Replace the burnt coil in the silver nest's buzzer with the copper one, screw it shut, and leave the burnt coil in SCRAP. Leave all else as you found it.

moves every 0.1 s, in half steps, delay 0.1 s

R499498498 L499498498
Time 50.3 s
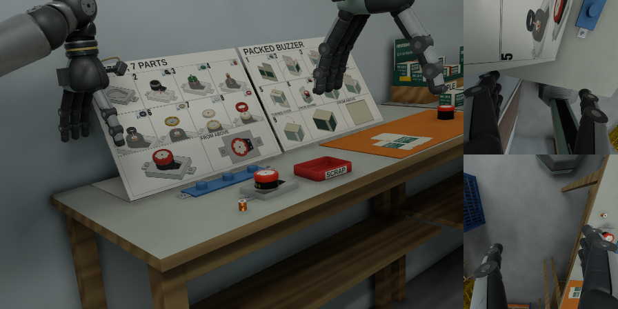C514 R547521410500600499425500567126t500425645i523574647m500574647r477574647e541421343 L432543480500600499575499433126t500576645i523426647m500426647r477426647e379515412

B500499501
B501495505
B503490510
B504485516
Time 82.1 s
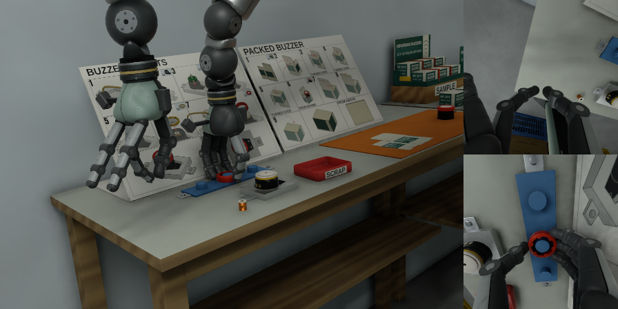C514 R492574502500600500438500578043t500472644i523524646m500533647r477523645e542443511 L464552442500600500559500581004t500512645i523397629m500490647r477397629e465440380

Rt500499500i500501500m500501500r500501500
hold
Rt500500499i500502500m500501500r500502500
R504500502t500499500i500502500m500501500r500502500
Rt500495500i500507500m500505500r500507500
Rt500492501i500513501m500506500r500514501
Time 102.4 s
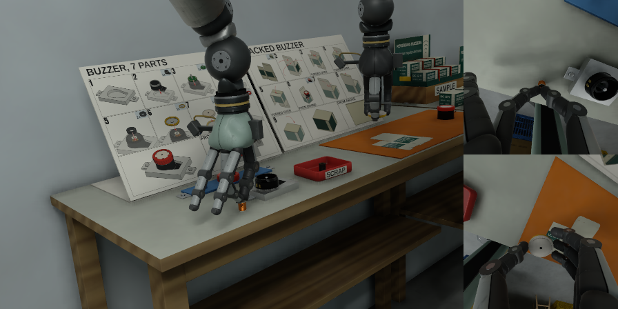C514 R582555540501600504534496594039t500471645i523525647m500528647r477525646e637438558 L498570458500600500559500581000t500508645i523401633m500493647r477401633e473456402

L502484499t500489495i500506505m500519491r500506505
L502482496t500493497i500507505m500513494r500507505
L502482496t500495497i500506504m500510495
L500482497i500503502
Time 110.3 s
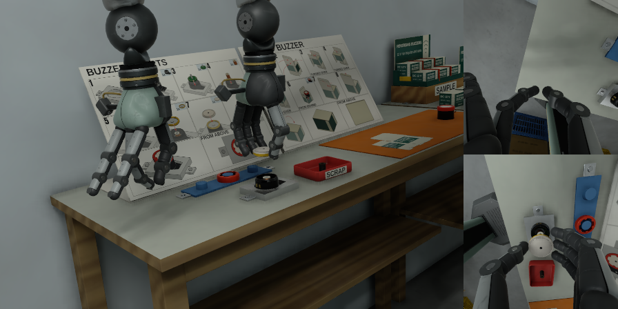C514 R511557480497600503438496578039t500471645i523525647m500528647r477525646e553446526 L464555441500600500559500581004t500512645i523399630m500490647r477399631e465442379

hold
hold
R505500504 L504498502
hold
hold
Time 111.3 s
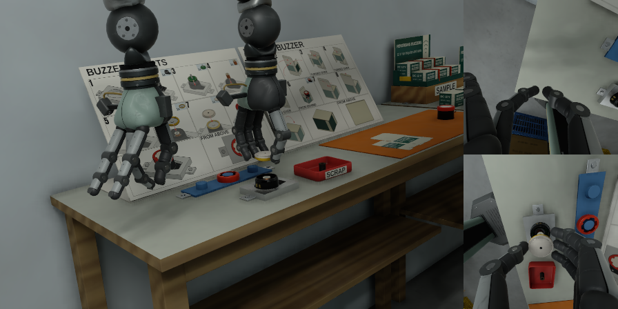C514 R511560481498600502438497578039t500471645i523525647m500528647r477525646e553448526 L464555441500600500559500581004t500512645i523399630m500490647r477399631e466442379

R503534500e489506483
R501518502e492500489
hold
R501500502
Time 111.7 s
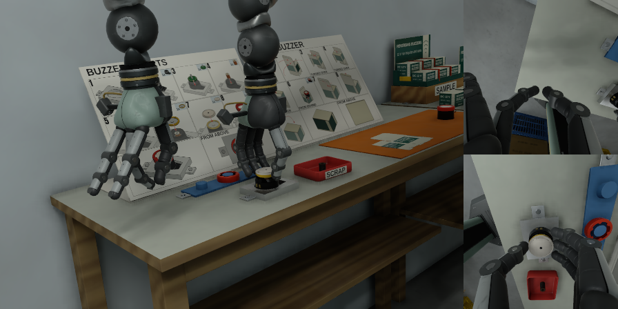C514 R511568481499600502438498578039t500471645i523525647m500528647r477525646e551451523 L464555441500600500559500581004t500512645i523399630m500490647r477399631e466442379

hold
R502500499
R503500498
hold
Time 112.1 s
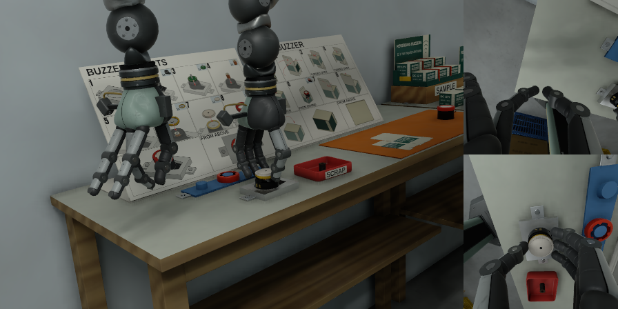C514 R511568481499600502438498578039t500471645i523525647m500528647r477525646e551451523 L464555441500600500559500581004t500512645i523399630m500490647r477399631e466442379

R504500499499500498500
hold
R504500502
hold
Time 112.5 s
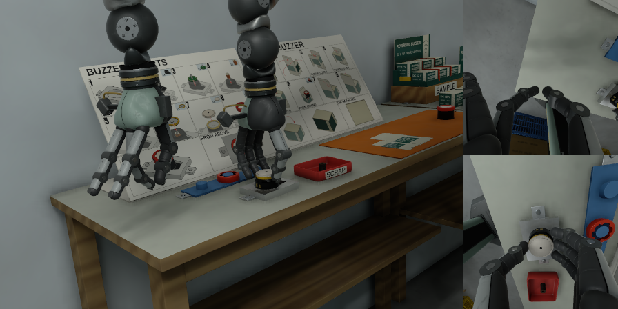C514 R511568480500600501438499579039t500471645i523525647m500528647r477525646e551451523 L464555441500600500559500581004t500512645i523399630m500490647r477399631e466442379

R503500500
hold
R502500499
hold
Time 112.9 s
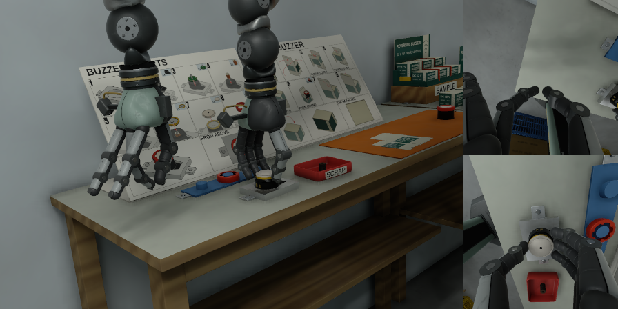C514 R511569481500600501438499579039t500471645i523525647m500528647r477525646e551451523 L464555441500600500559500581004t500512645i523399630m500490647r477399631e466442379

hold
hold
Rm500498500
Rt500501500m500499500
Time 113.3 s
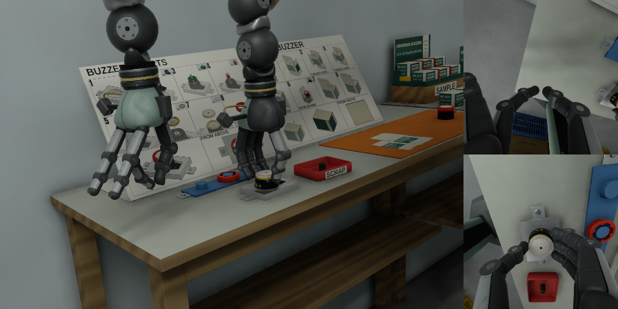C514 R511569481500600501438499578039t500471645i523525647m500528647r477525646e551451523 L464555441500600500559500581004t500512645i523399630m500490647r477399631e466442379

Rt500499500m500501500
Ri500501500r500501500
Rt500498500i500502500m500501500r500502500
Rm500501500
Rt500497500i500504500m500503500r500504500
Rt500496500i500505500m500504500r500505500
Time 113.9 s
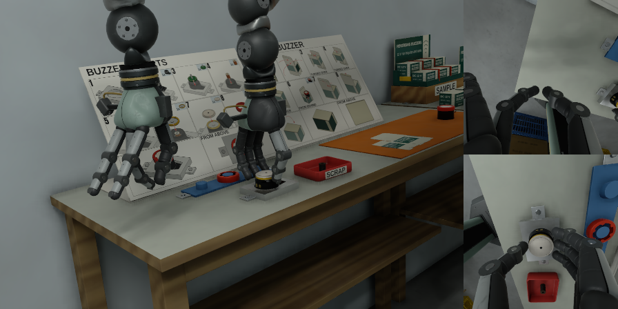C514 R511569480500600501438499578042t500470645i523527647m500530647r477527646e551451523 L464555441500600500559500581004t500512645i523399630m500490647r477399631e466442379

Ri500505500m500502500
Rt500498500r500503500
hold
R503490500
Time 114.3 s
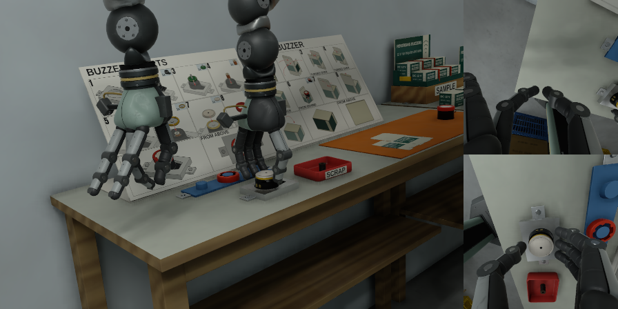C514 R511569480500600501438499578048t500467645i523532647m500532647r477531646e551451523 L464555441500600500559500581004t500512645i523399630m500490647r477399631e466442379

R504482502
R501480502
R503484500
R503488500
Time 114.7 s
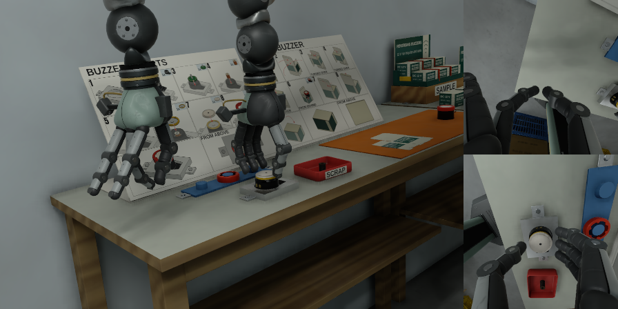C514 R511566481500600501438499579048t500467645i523532647m500532647r477532646e551449524 L464555441500600500559500581004t500512645i523399630m500490647r477399631e466442379

hold
hold
hold
R498492507t500497500i500503500m500503499r500503500
R488484517t500495500i500505500m500505499r500505500e496482501
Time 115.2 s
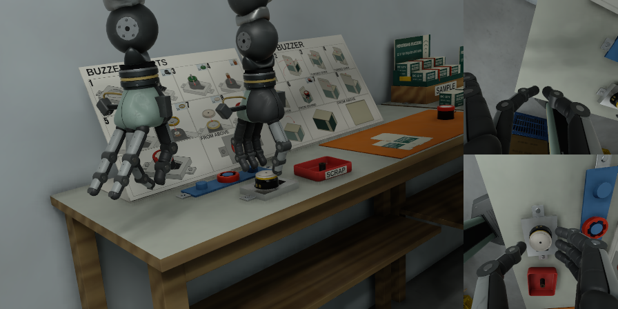C514 R511565481500600501438499578048t500467645i523532647m500532647r477532646e551448524 L464555441500600500559500581004t500512645i523399630m500490647r477399631e466442379

R471486537r500505500e488460494
R456494554m500503500e478446481
R442496566498500501500e469446469
R444498568e472460466
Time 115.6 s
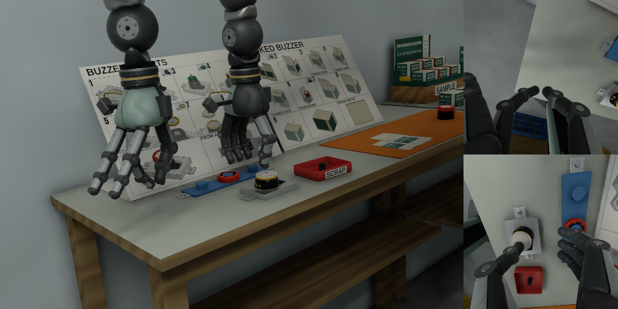C514 R503563490500600501438499579057t500462645i523536647m500537646r477536646e549441522 L464555441500600500559500581004t500512645i523399630m500490647r477399631e466442379

R450504560e476480465
R466514544e481502469
R482518526498500501500e487516480
R496516511e494518489
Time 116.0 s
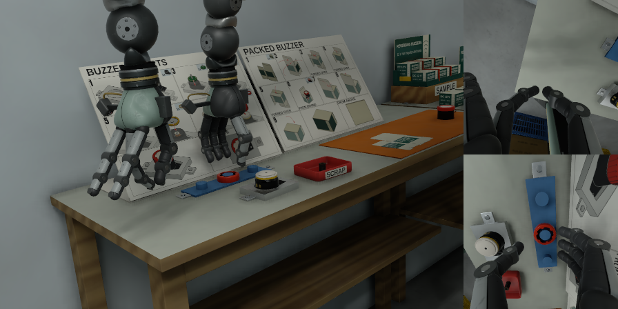C514 R493565501500600500438499578057t500462645i523537647m500537646r477537646e544435515 L464555441500600500559500581004t500512645i523399630m500490647r477399631e466442379

R502510503
R502502499
hold
hold
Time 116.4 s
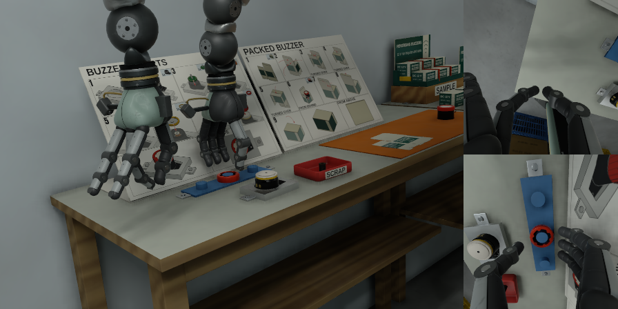C514 R493567502499600500438500579057t500462645i523537647m500537646r477537646e543437514 L464555441500600500559500581004t500512645i523399630m500490647r477399631e465442379

R502508499
R502520499
R502526499
R502524499
R503518500
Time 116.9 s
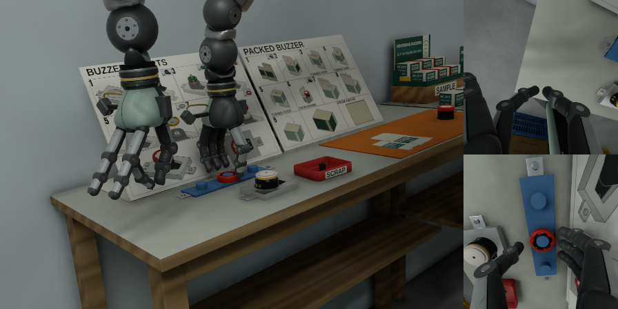C514 R492571501499600500438500579057t500462645i523537647m500537646r477537646e543441513 L464555441500600500559500581004t500512645i523399630m500490647r477399631e465442379

R503510500
hold
R503500500
hold
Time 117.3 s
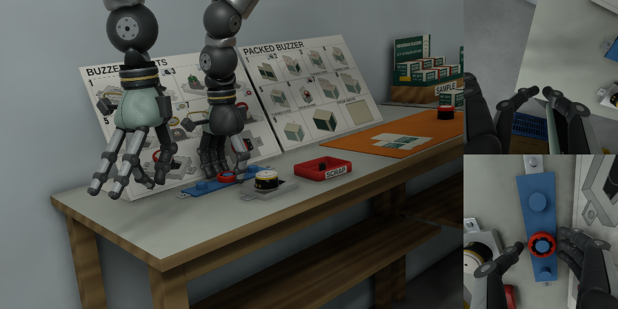C514 R492574501499600500438500579057t500462645i523537647m500537646r477537646e543443512 L464555441500600500559500581004t500512645i523399630m500490647r477399631e466442379

hold
Rt500502500i500498500m500498500r500498500
R504498499t500505500i500495500m500495500r500495500
Rt500509500i500491500m500492500r500492500
Rt500507500i500490500m500490500r500490500
Rt500504499i500498500m500498500r500498500
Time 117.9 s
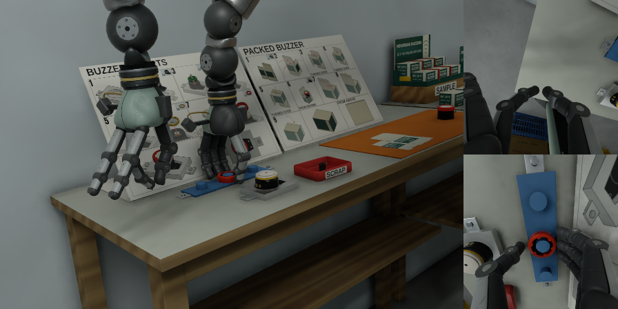C514 R492574501499600500438500579050t500465645i523533647m500533647r477533646e543443512 L464555441500600500559500581004t500512645i523399630m500490647r477399631e466442379

Rt500508498i500497499m500496499r500497499
Rt500513497i500497499m500494499r500495499
Ri500496499m500492498r500494499
R503496500t500512497i500495499m500489498r500494499
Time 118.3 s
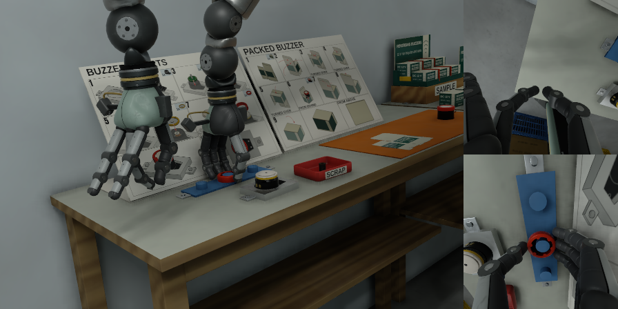C514 R492574501499600500438500579044t500471644i523527646m500532647r477528646e543443512 L464555441500600500559500581004t500512645i523399630m500490647r477399631e466442379

R503484500i500495499m500486497
R503470500m500485497r500495499
R506444498t500511497m500484497
R516430491
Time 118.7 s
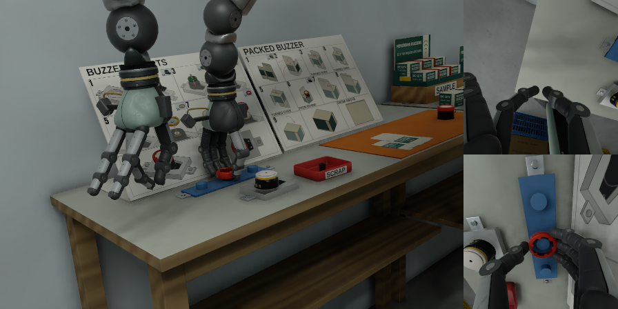C514 R492571501499600500438499578043t500472644i523523645m500533647r477525646e543441513 L464555441500600500559500581004t500512645i523399630m500490647r477399631e465442379

R535448466
R556478442
R566494432e498484497 Le501504504
R568500431
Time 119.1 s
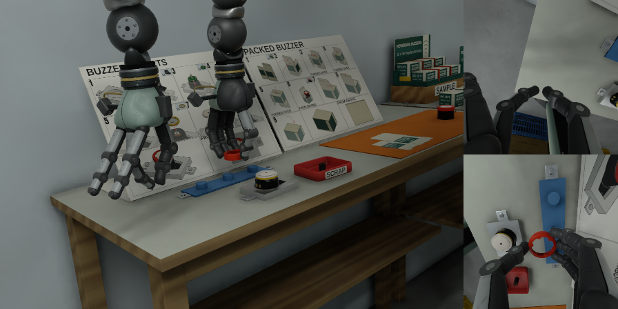C514 R499560494499600500438499579043t500472644i523523645m500532647r477524646e544430517 L464555441500600500559500581004t500512645i523399630m500490647r477399631e465442379

R558506441
R543512457
R526518475499500498500
R513518490
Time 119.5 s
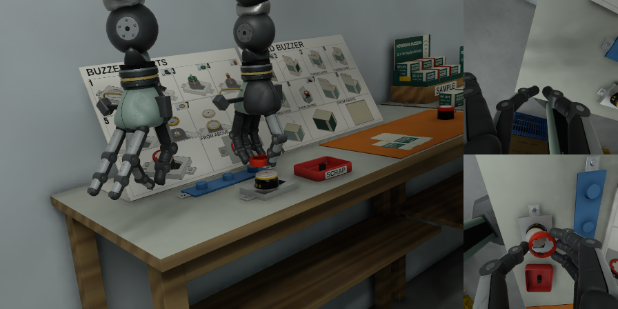C514 R511562482499600500438499578043t500472644i523523645m500532647r477524646e543430515 L464555441500600500559500581004t500512645i523399630m500490647r477399631e466442379

R504510499
hold
hold
R502500499
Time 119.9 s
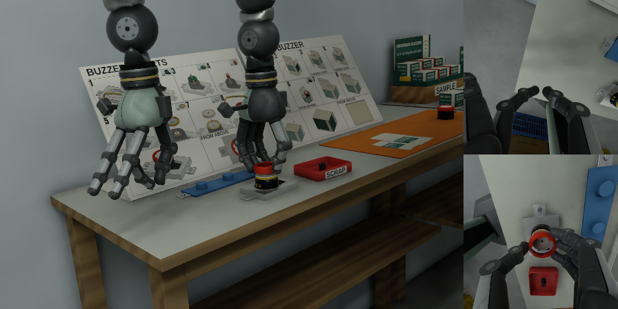C514 R512564480500600500438500579043t500472644i523523645m500532647r477524646e543432514 L464555441500600500559500581004t500512645i523399630m500490647r477399631e466442379

R500502497
R499506498
R500506500
R503506500
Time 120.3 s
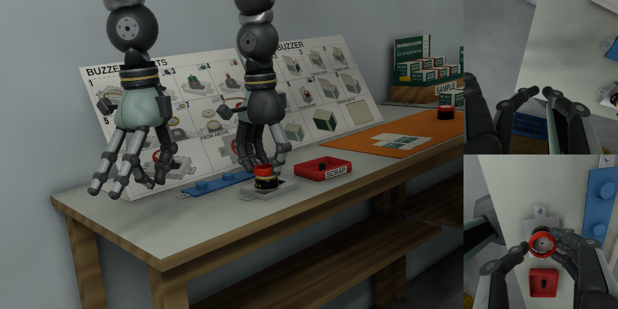C514 R511565480500600500438500578043t500472644i523523645m500532647r477524646e543433514 L464555441500600500559500581004t500512645i523399630m500490647r477399631e466442379

R503508500
R503508500
R503508500
R503508500
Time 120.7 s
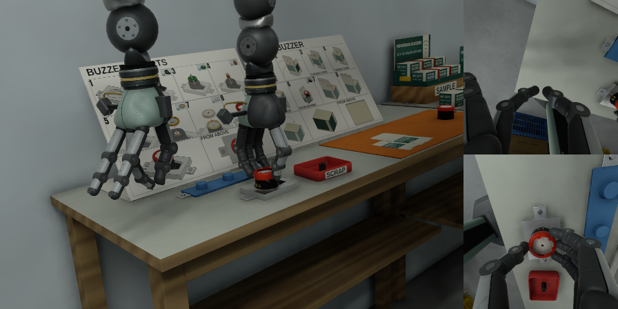C514 R511567480500600500438500578043t500472644i523523645m500532647r477524646e542434513 L464555441500600500559500581004t500512645i523399630m500490647r477399631e466442379

hold
R503498500
hold
hold
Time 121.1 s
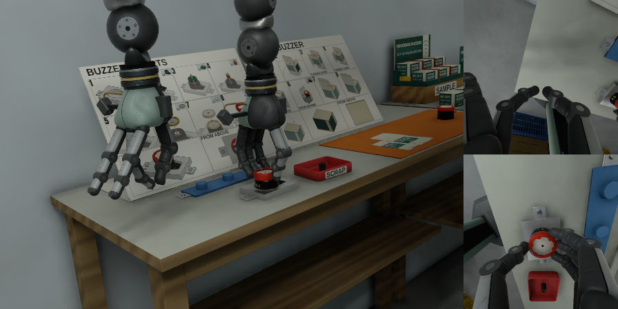C514 R511568480499600500438500578043t500472644i523523645m500532647r477524646e542435513 L464555441500600500559500581004t500512645i523399630m500490647r477399631e466442379

hold
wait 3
R503500500500504500500
R502500499500526500500e513528520
R502500499500552500500e521544531
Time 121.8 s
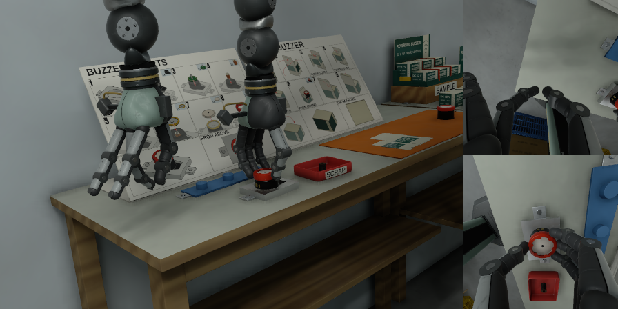C514 R511568480499600500439500579043t500472644i523523645m500532647r477524646e542435513 L464555441500600500559500581004t500512645i523399630m500490647r477399631e466442379

R502500499498578501500e531556537
R502500499498596501500
R502500499500604500500
R500498497500604500500
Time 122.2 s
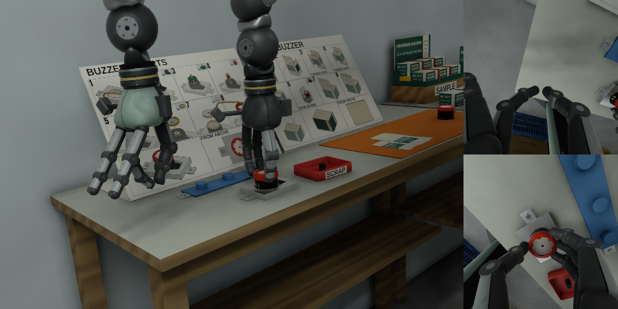C514 R511568480499600500488500599043t500472644i523523645m500532647r477524646e548444521 L464555441500600500559500581004t500512645i523399630m500490647r477399631e466442379

R499498498498604501500
R499500498498606501500
R500500500497604500500
R500498500497606500500
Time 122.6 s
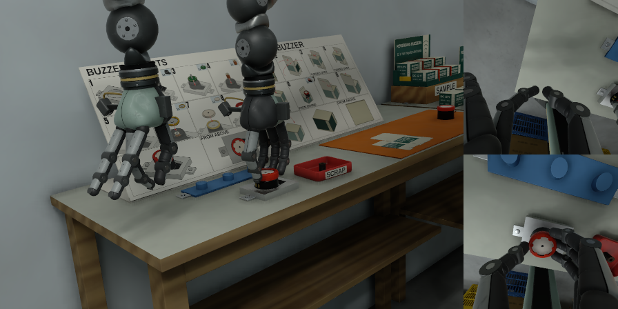C514 R511568480500600501561499579043t500472644i523523645m500533647r477524646e552452523 L464555441500600500559500581004t500512645i523399630m500490647r477399631e466442379

R500498500500604500500
R500500500500606500500e511526502
R500500500498606501500
R500498500498606501500
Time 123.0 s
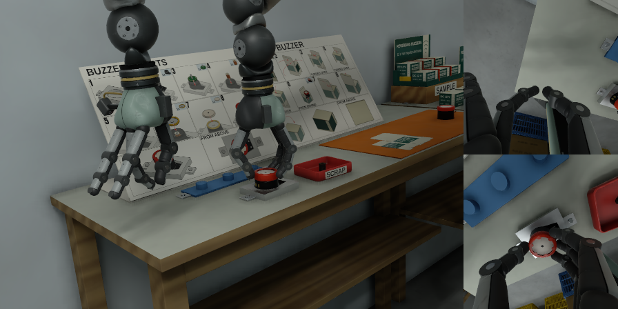C514 R511568481501600501599499512043t500472644i523523645m500532647r477524646e556459524 L464555441500600500559500581004t500512645i523399630m500490647r477399631e466442379

R500498500498604501500
R500500500500604500500
R501500502500606500500t500510498e513524498
R503500500501606502500
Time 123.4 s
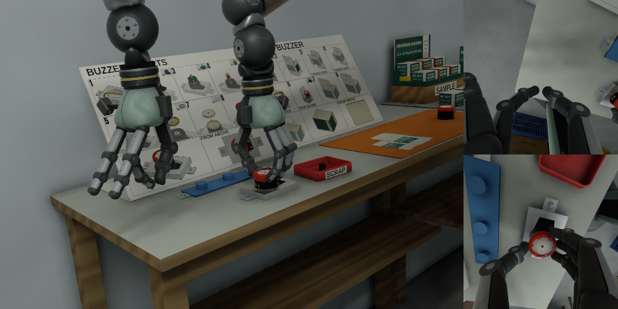C514 R511568481501600500579499438043t500472644i523523645m500532647r477524646e560466525 L464555441500600500559500581004t500512645i523399630m500490647r477399631e466442379

R503498500501606502500e510514500
R503498500498604501500e506508501
R503500500498606501500e506506501
R504500499500606500500e501500502
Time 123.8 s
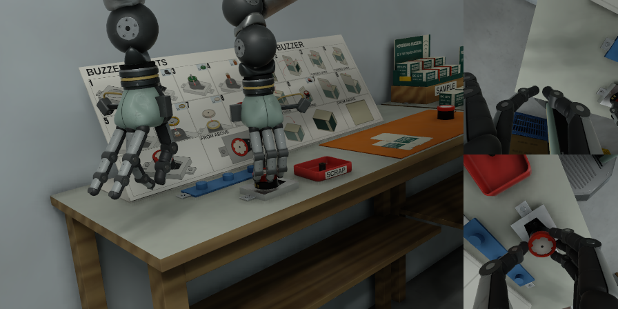C514 R511568481501600500512500401043t500471645i523522645m500532647r477523646e562469525 L464555441500600500559500581004t500512645i523399630m500490647r477399631e466442379

R504500499500606500500e500502500
R503498498498604501500e503504500
R503498498498606501500e503504500
R503500498498604501500e497498500
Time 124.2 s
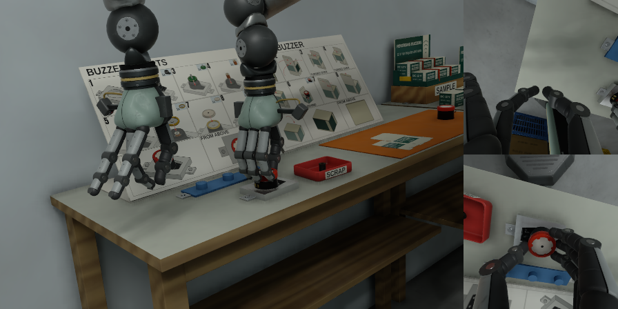C514 R512568481500600500438500422043t500471645i523522645m500532647r477523646e563470526 L464555441500600500559500581004t500512645i523399630m500490647r477399631e466442379

R505500496499604498500
R503498498499600498500e499498498
R503498498498562501500
Rt500512497i500500501r500499499
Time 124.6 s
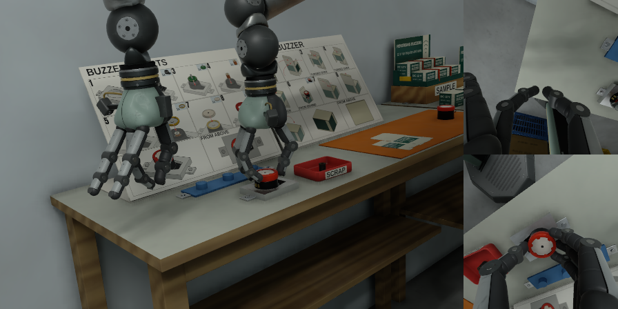C514 R512568481500600499401500486043t500471645i523522645m500532647r477523645e563470526 L464555441500600500559500581004t500512645i523399630m500490647r477399631e466442379

hold
R503500500500500500500
hold
hold
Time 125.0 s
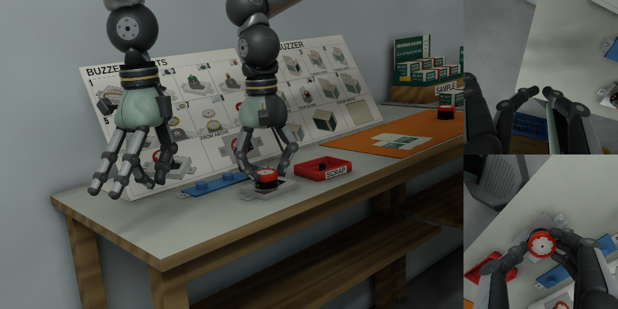C514 R512568481499600499400499496043t500471645i523523646m500532647r477524645e563470526 L464555441500600500559500581004t500512645i523399630m500490647r477399631e466442379

Rt500506498m500492498r500499500
Rt500501500m500499500r500499500
Rt500499500i500501500m500501500r500501500
hold
Rt500499500i500502500m500501500r500502500
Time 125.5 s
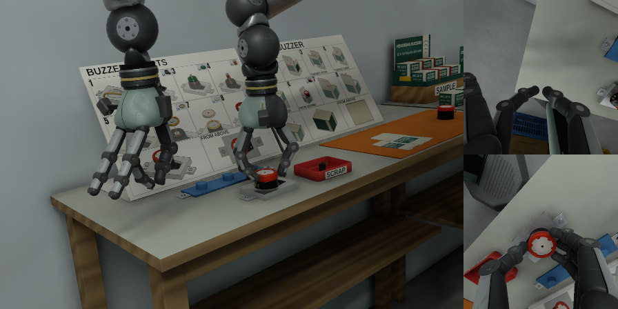C514 R512568481500600499400500496046t500470645i523523646m500533647r477524645e563470526 L464555441500600500559500581004t500512645i523399630m500490647r477399631e466442379

Rt500499500i500502500m500501500r500502500
Rt500495500i500505500m500504500r500505500
Rt500491500i500511500m500507500r500509501
Rt500493500m500505500r500509501
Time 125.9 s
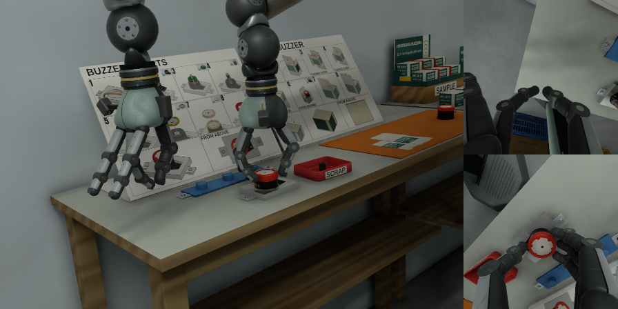C514 R512568481500600499400500496050t500468645i523526646m500535647r477528645e563470526 L464555441500600500559500581004t500512645i523399630m500490647r477399631e466442379

Rt500496500i500508500m500502500
Rm500499500
Rm500498500
R503498500500488500500m500497500
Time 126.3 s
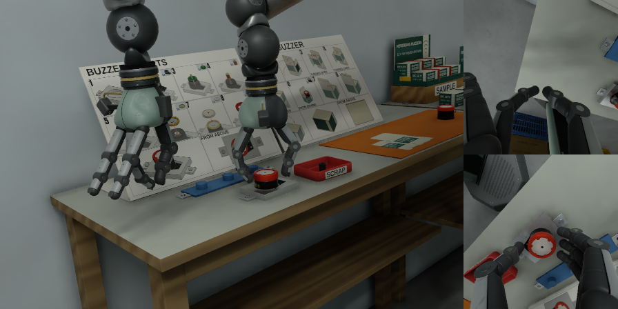C514 R512568481500600499400500496058t500463645i523535646m500539647r477535646e563470526 L464555441500600500559500581004t500512645i523399630m500490647r477399631e466442379

R503498500500464500500e487484500
R501498502500438500500
R501498502501414502500
R502498503501400502500
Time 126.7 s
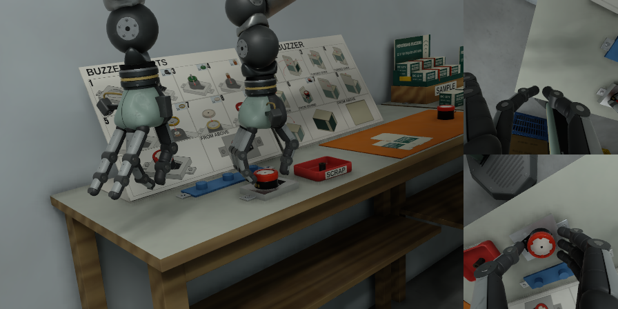C514 R512568481500600499407500463056t500463645i523536646m500536647r477535646e561467526 L464555441500600500559500581004t500512645i523399630m500490647r477399631e466442379

R501496504500396500500
R501498502500396500500e475464494
R500498500500394500500
R500498500501394502500
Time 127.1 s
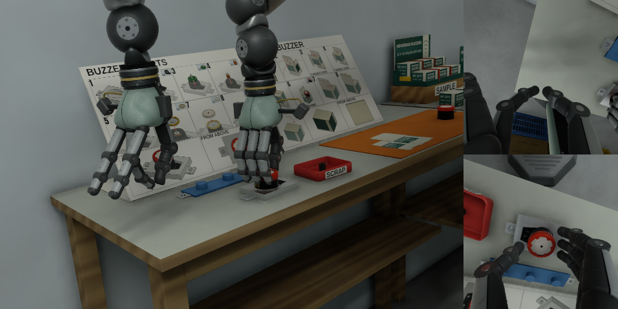C514 R512568481500600499460499408056t500463645i523536646m500536647r477535646e558461526 L464555441500600500559500581004t500512645i523399630m500490647r477399631e466442379

R501498502501396502500
R500498500500396500500
R500498500502394499500e474464482
R500498500501396502500
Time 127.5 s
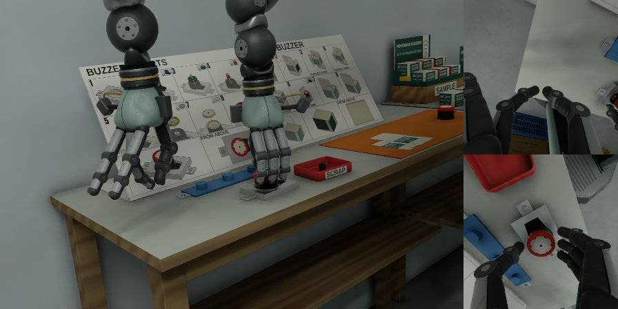C514 R511568481501600500536499407056t500463645i523536646m500536647r477535646e554454525 L464555441500600500559500581004t500512645i523399630m500490647r477399631e466442379

R499498498500394500500
R502498499500394500500e485482487
R502498499500396500500e495496494
R503498498500396500500e496498495
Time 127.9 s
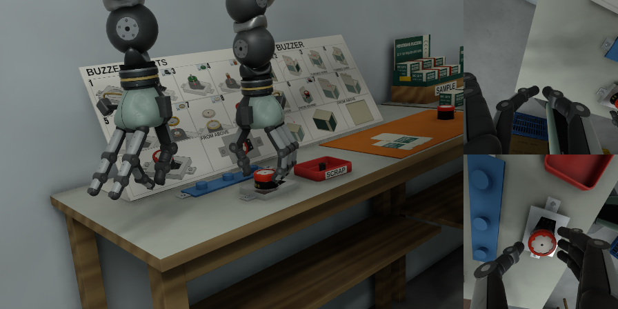C514 R510568481501600500592499460056t500463645i523536646m500536647r477535646e549447521 L464555441500600500559500581004t500512645i523399630m500490647r477399631e466442379

R503498498501394502500e498500497
R503498498501396502500e500502500
R503498498500396500500e503506500
R503498498500394500500e502504499
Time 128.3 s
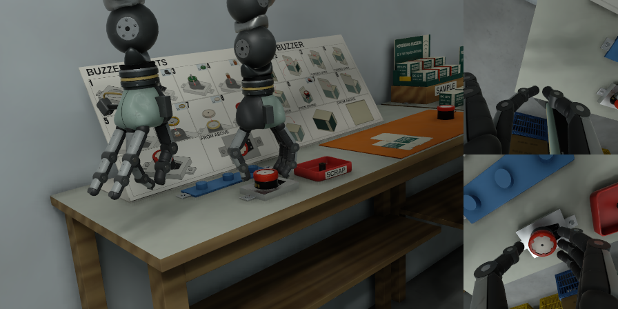C514 R510568480500600501593499537056t500463645i523536646m500536647r477535646e549447521 L464555441500600500559500581004t500512645i523399630m500490647r477399631e466442379

R504498499500396500500e499500498
R506500498500396500500e500500500
R506498498500394500500e501500502
R504498499500396500500e501498502
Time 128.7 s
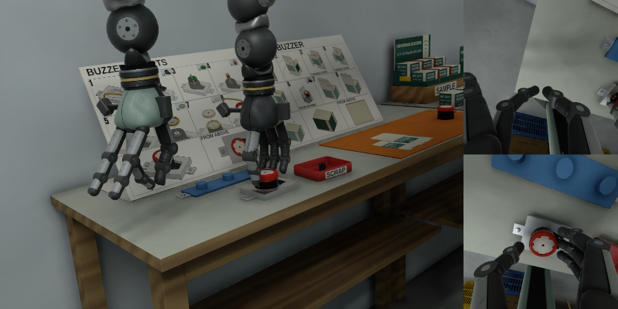C514 R511568480500600501539499592056t500463645i523536646m500536647r477535646e549447521 L464555441500600500559500581004t500512645i523399630m500490647r477399631e466442379

R504498499500398500500e495490496
R506498501500398500500
R505498504500396500500
R504498502500414500500
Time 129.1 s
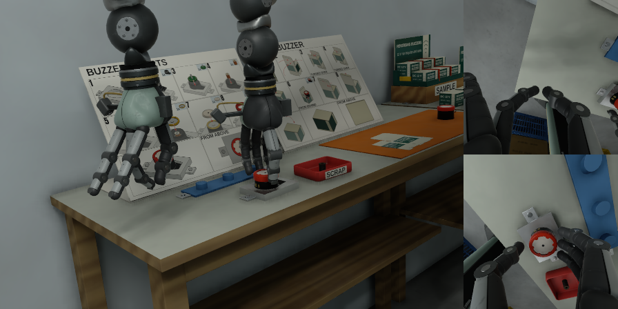C514 R511568480500600500463500593056t500463645i523536646m500536647r477535646e548445520 L464555441500600500559500581004t500512645i523399630m500490647r477399631e466442379

R503498500498456501500
R504498502
R504498502500500500500
hold
